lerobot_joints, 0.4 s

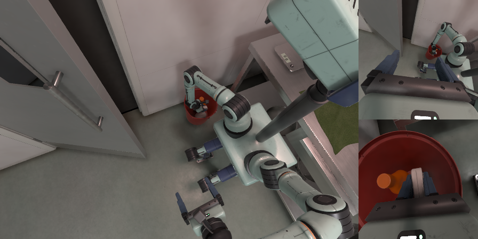R joints 72 77 8 94 -87 35 23, -120 -427 252, -59 6 -81, 10 100 0, 28. L joints -9 -4 2 84 30 86 100, 298 85 1013, -1 -79 -61, -99 -5 9, 94. Torso joints 101. Camera 366 63 1664, -17 -31 -93, -92 39 4
{"right_j1.pos": 71.9, "right_j2.pos": 76.7, "right_j3.pos": 7.9, "right_j4.pos": 93.5, "right_j5.pos": -87.0, "right_j6.pos": 35.2, "right_j7.pos": 22.7, "right_grip.pos": 30, "left_j1.pos": -8.7, "left_j2.pos": -3.9, "left_j3.pos": 2.1, "left_j4.pos": 83.7, "left_j5.pos": 30.3, "left_j6.pos": 86.0, "left_j7.pos": 100.3, "left_grip.pos": 100, "t1.pos": 101.1}

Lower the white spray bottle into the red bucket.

{"right_j1.pos": 71.9, "right_j2.pos": 76.5, "right_j3.pos": 7.8, "right_j4.pos": 93.8, "right_j5.pos": -87.1, "right_j6.pos": 35.1, "right_j7.pos": 22.9, "right_grip.pos": 0, "left_j1.pos": -8.7, "left_j2.pos": -3.9, "left_j3.pos": 2.1, "left_j4.pos": 83.6, "left_j5.pos": 30.4, "left_j6.pos": 86.1, "left_j7.pos": 100.3, "left_grip.pos": 100, "t1.pos": 101.2}
